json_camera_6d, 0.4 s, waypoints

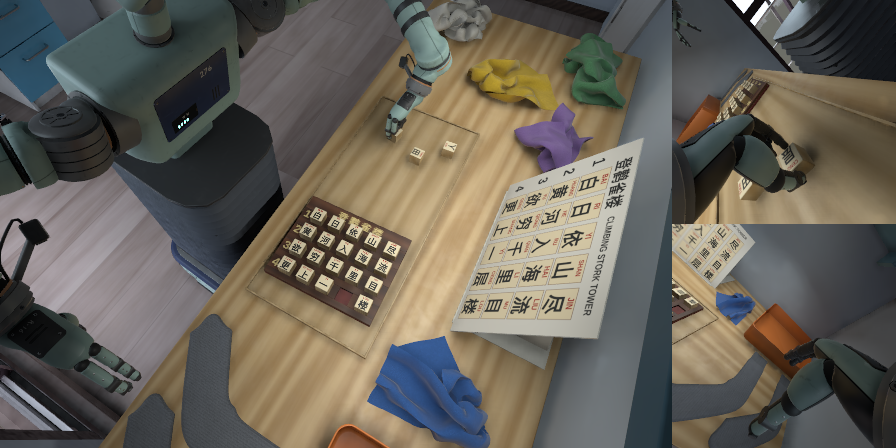R -288 162 480, 1 49 87, 81 50 -29, 81, tips 13 -10 103, 18 89 104, 3 90 105. L 159 -250 1033, 1 48 88, 64 -68 37, 23, tips 13 -15 104, 13 -64 105, 5 -36 62. Base. Camera 1580, -1 -48 -87
{"right": {"position": [-0.288, 0.162, 0.480], "rotation": [0.579, -0.714, 0.393, 0.815, 0.503, -0.288], "gripper": 0.081, "thumb": [0.013, -0.010, 0.103], "index": [0.018, 0.089, 0.104], "middle": [0.003, 0.090, 0.105]}, "left": {"position": [0.159, -0.250, 1.033], "rotation": [-0.771, -0.556, 0.312, 0.637, -0.677, 0.369], "gripper": 0.023, "thumb": [0.013, -0.015, 0.104], "index": [0.013, -0.064, 0.105], "middle": [0.005, -0.036, 0.062]}, "base": [0.000, 0.000, 0.000]}

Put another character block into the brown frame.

{"right": {"position": [-0.288, 0.161, 0.480], "rotation": [0.580, -0.714, 0.393, 0.815, 0.504, -0.287], "gripper": 0.081, "thumb": [0.013, -0.010, 0.103], "index": [0.018, 0.089, 0.104], "middle": [0.003, 0.090, 0.105]}, "left": {"position": [0.158, -0.250, 1.033], "rotation": [-0.771, -0.556, 0.312, 0.637, -0.677, 0.368], "gripper": 0.020, "thumb": [0.013, -0.018, 0.104], "index": [0.013, -0.061, 0.105], "middle": [0.005, -0.037, 0.062]}, "base": [0.000, 0.000, 0.000]}
